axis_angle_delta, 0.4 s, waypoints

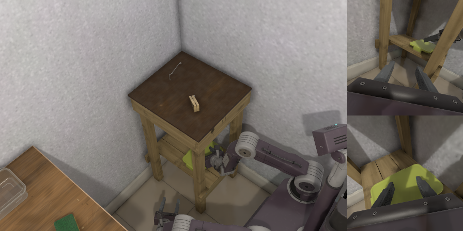R 600 -158 323, 76 -33 -56, -39 -92 2, 62. L 553 169 304, 51 -81 -31, -85 -53 0, 60. Camera -143 733 2053, 47 -43 -77, -74 -66 -8

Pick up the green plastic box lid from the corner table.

right position: 7.8 -0.3 -0.1; rotation: 0.22 0.43 0.88 9.7
